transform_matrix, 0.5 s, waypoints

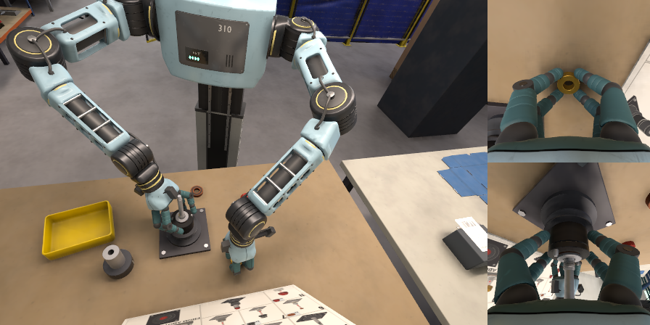R 483 -1 925, 13 49 -86, -97 26 0, 52, tips 19 -34 130, 19 35 131, -19 34 131, -19 -34 131. L 542 167 866, 0 0 -100, 89 46 0, 14, tips 19 15 131, 19 -16 131, -19 -16 131, -19 15 131. Base. Camera 814 144 1544, -69 0 -73, -12 99 11
right matrix: -0.224 -0.965 0.134 0.483 -0.831 0.261 0.491 -0.001 -0.509 -0.001 -0.861 0.925; gripper: 0.052; thumb: 0.019 -0.034 0.130; index: 0.019 0.035 0.131; middle: -0.019 0.034 0.131; ring: -0.019 -0.034 0.131
left matrix: -0.456 0.890 0.003 0.542 0.890 0.456 0.001 0.167 -0.001 0.003 -1.000 0.866; gripper: 0.014; thumb: 0.019 0.015 0.131; index: 0.019 -0.016 0.131; middle: -0.019 -0.016 0.131; ring: -0.019 0.015 0.131
base: 0.000 0.000 0.000

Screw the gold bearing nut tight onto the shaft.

right matrix: -0.224 -0.965 0.134 0.482 -0.831 0.261 0.491 -0.002 -0.509 -0.001 -0.861 0.926; gripper: 0.070; thumb: 0.018 -0.043 0.131; index: 0.019 0.043 0.131; middle: -0.019 0.044 0.131; ring: -0.019 -0.044 0.131
left matrix: -0.456 0.890 0.003 0.542 0.890 0.456 0.001 0.167 -0.001 0.004 -1.000 0.867; gripper: 0.000; thumb: 0.019 0.006 0.127; index: 0.019 0.000 0.125; middle: -0.019 -0.001 0.125; ring: -0.019 0.000 0.125
